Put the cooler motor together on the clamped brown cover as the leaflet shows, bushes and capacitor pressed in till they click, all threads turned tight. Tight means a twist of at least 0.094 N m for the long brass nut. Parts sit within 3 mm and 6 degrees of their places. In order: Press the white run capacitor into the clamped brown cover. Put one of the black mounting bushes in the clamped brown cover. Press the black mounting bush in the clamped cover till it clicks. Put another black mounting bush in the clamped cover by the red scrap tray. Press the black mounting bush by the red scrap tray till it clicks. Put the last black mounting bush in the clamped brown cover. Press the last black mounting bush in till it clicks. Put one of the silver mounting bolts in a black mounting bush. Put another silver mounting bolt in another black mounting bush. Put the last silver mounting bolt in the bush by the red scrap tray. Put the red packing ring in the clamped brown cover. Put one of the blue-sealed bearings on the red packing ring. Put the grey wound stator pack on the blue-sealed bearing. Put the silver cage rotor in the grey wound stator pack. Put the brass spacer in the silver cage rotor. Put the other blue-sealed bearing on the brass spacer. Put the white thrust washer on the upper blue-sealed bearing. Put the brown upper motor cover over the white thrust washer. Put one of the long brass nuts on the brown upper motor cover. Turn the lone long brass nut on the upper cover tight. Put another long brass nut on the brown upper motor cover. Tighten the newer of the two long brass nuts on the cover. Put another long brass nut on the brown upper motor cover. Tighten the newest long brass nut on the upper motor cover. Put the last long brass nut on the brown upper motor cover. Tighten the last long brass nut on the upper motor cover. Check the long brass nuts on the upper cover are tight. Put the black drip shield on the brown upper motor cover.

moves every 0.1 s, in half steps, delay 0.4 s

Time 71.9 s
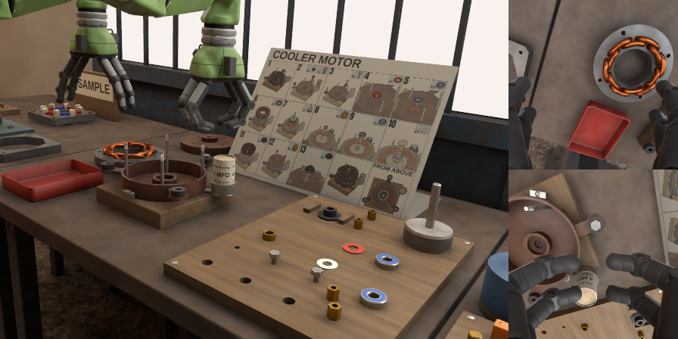C517 R485548461499600501587500550024t518480631i518520631m482520630r482480631e453486390 L417545506500600500596500472126t518574647i518426647m482426647r482574647e378494440

R533532387498554499500
R533532389498554499500
R533532387497552501500
R535530389497552501500e481516451
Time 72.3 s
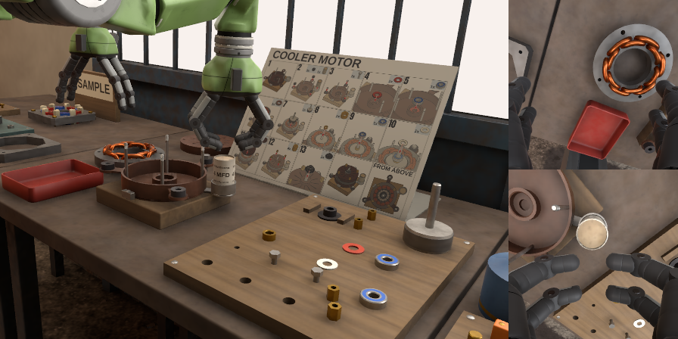C517 R493552437499600501599501514024t518480631i518520631m482520630r482480631e451493372 L417545505500600500596500472126t518574647i518426647m482426647r482574647e378495440

R533528395498552499500e483516458
R531530401496548499500e483512464
R524522419496538499500e488508475
R515516444498526499500
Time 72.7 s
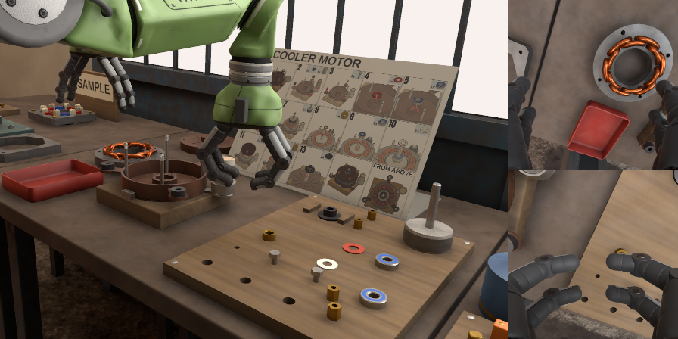C517 R501559410499600501595501470024t518480631i518520631m482520630r482480631e445497354 L417545505500600500596500472126t518574647i518426647m482426647r482574647e378495440

R508508471498514499500
hold
hold
hold
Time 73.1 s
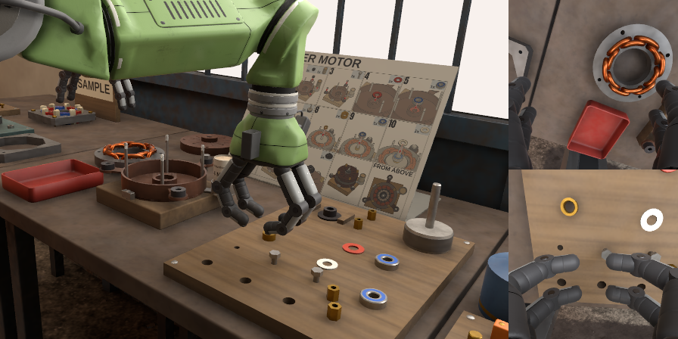C517 R506564393499600501582501443024t518480631i518520631m482520630r482480631e443499349 L417545505500600500596500472126t518574647i518426647m482426647r482574647e378495440

hold
hold
hold
hold
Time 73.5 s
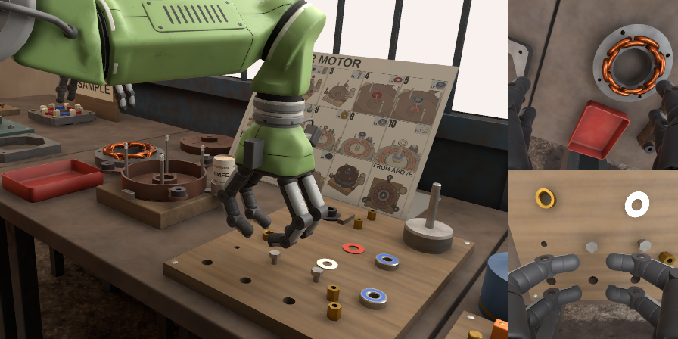C517 R508565389499600500578500438024t518480631i518520631m482520630r482480631e442499348 L417545506500600500596500472126t518574647i518426647m482426647r482574647e378495440

R499522502
R499542502503500499500
R497546501
R498538499
R498522499
R499506497
